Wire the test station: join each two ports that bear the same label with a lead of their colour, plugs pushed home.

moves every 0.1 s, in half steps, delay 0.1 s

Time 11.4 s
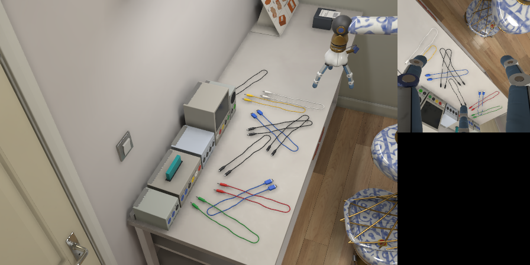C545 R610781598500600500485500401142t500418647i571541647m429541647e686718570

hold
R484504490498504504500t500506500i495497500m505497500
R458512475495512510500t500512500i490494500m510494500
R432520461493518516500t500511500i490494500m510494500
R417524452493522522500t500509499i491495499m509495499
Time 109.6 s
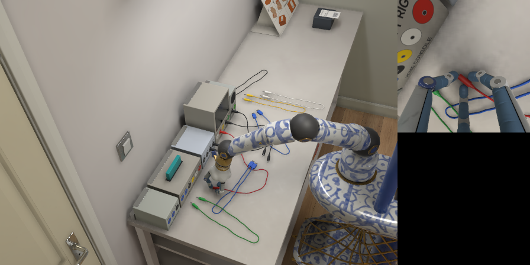C545 R484860529479598505595522477022t500479648i516508646m484509646e561754504

Rt500502499i500502501
Rt500502499
Rm499501501
hold
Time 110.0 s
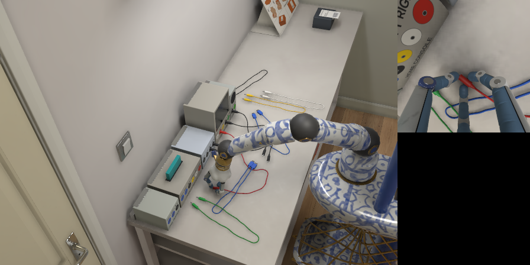C545 R484860529479598505595522477021t500481647i516509646m484509646e561754504

hold
Rt500501499
R502506499t500499499i502503501m497502501
R504508499i502504501
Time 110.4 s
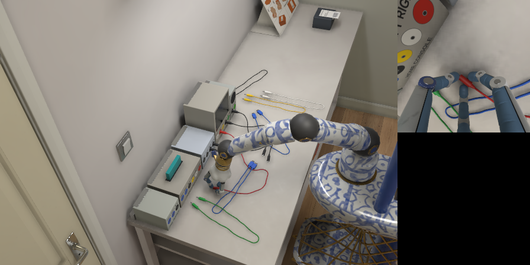C545 R484860529479598505595522477021t500482646i516509646m484509646e561754504

R504508499i503504501
R504508499t500499501m497503502
R503506497i503506502m496504502
R502500499i504506502m496505502
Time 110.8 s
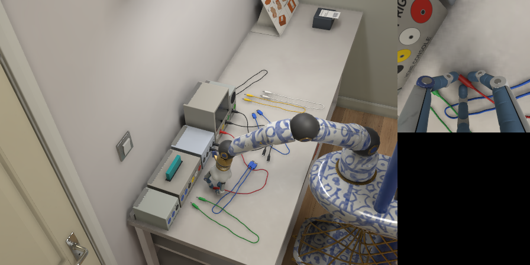C545 R484861529478598505595522477021t500480646i516508646m484508646e561754504

R502498499i504507502
Rm496505502
R503500500i503504502
hold
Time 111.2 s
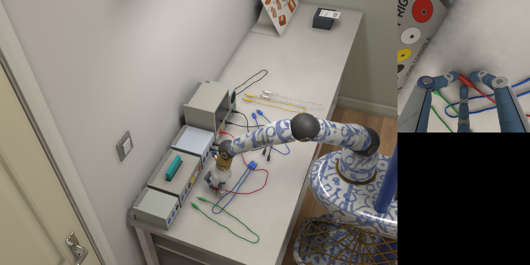C545 R484860529479598505595522477026t500480647i518512646m482511647e561753503

hold
Ri502502501m498502501
R502496499t500502500i500499500m501499500
R504486499t500507497i492494496m509495496
R512472498501500504500t500513494i484489491m517490491
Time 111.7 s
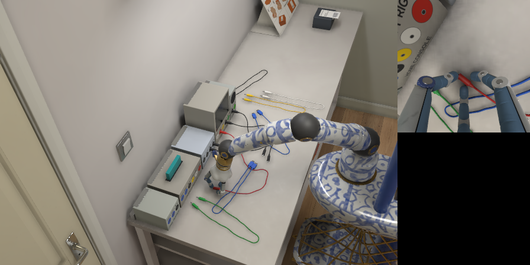C545 R485860529479598505595522477027t500480647i518513647m481512647e562753503

R522462495503500510500t500499500i499498500m501499500
R530460492503500510500i505502503
R532466494502500509500
R525476495
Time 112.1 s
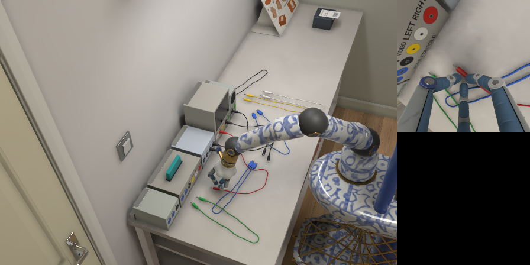C545 R489853528473596507593528477014t500484645i512507645m488508645e569746502

R513488497
hold
hold
hold
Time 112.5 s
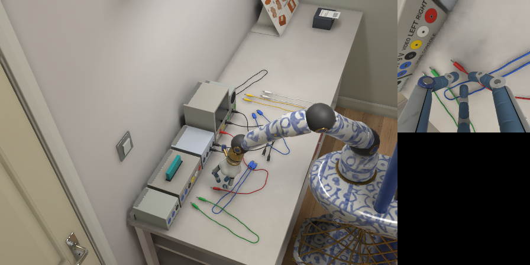C545 R492849527471596507593530477021t500481646i516509646m484509646e573742502

R483520501499506498500
R469542503500512497500
R469546503500512497500
R481536503499510498500
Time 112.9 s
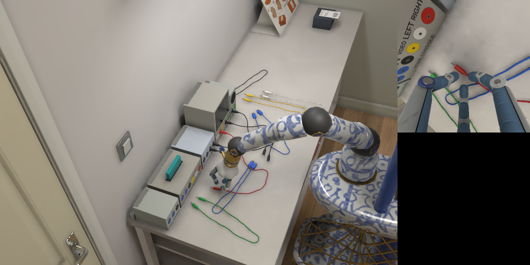C545 R488854528473596508592528473021t500481646i516509646m484509646e568747500

R491526502
R497518500
R500510500500500500500
R500508500t500500501
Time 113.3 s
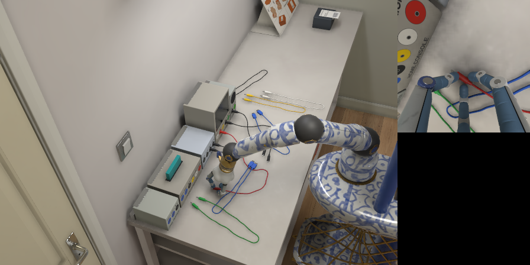C545 R486860528474596509591527469021t500482646i516509646m484509646e564752500

R496508501500500497500
R494506502499500496500
R494506502498500494500
R494508502t500497502
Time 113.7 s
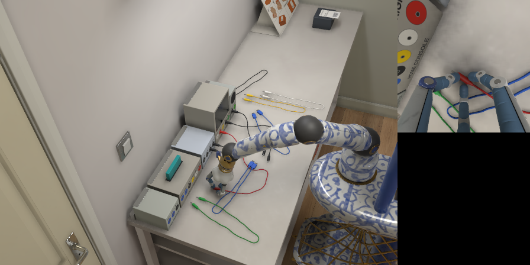C545 R485860528475596509591526469019t500484645i516509646m484509646e563753500

hold
R497506500t500495503
Rt500494503
hold
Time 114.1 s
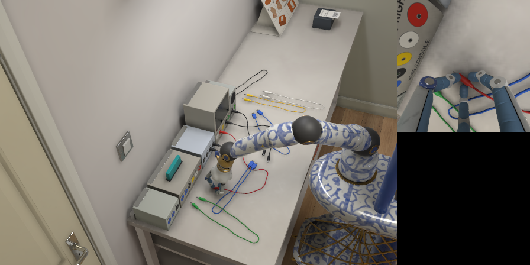C545 R484860529476597508591525468019t500484646i516509646m484509646e562754500

hold
Rt500500499
Rt500502499
Rt500501499i502502501m497502501
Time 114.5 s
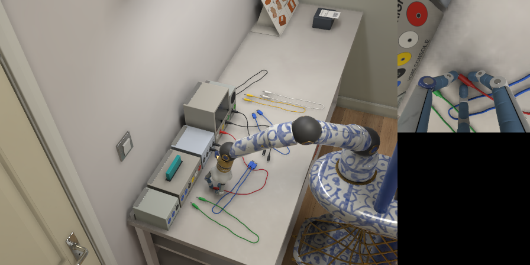C545 R484860529477597508592525468022t500479648i516508646m485509646e562754500

R503506497i502503501
R506508498
Rt500500499i503504501m496503501
Rm496504502
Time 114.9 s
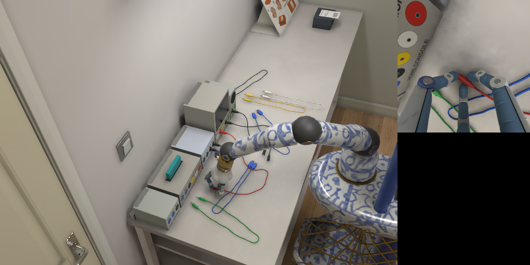C545 R484861529477597508592525468021t500479647i516507646m484508646e562754500

R503502497i504505502m496505502
R503498497i504506502
R502498499i504506502m496506502
Ri503505502
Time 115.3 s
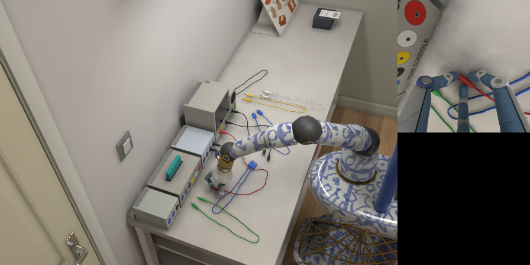C545 R485860528477597508592525468024t500479646i517510646m483509646e563754500

Rm497504502
Ri502502502
Rm498502502
hold
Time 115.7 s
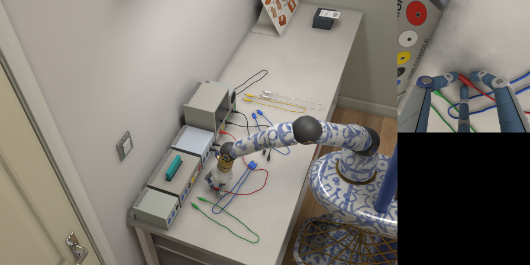C545 R485860528477597508592525468026t500480646i518512647m482511647e563754500

R502500499t500502500i500499500m501500500
R504490499t500504499i493495497m507496497
R509476498t500511496i484490492m516490492
R519464494501500504500t500517492i477486486m522486486
